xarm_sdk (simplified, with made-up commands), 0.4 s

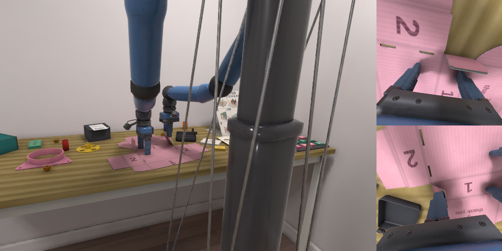R 557 -85 846, 0 0 -100, 0 100 0, 0. L 536 64 795, 0 0 -100, 100 0 0, 84. Base. Camera -452 419 1194, 82 -51 -25, -52 -86 3
right.set_servo_cartesian([556.7, -84.8, 846.1, -179.8, 0.1, -179.8])
right.set_gripper_position(0)
left.set_servo_cartesian([535.8, 64.3, 794.8, -180.0, 0.0, 89.9])
left.set_gripper_position(760)
base.move(0.0, 0.0, 0.0)

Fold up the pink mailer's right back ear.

right.set_servo_cartesian([557.9, -69.0, 809.6, -180.0, 0.0, -179.7])
left.set_servo_cartesian([534.6, 64.3, 786.6, -179.7, 0.0, 90.0])
left.set_gripper_position(762)
base.move(0.0, -0.1, 0.0)
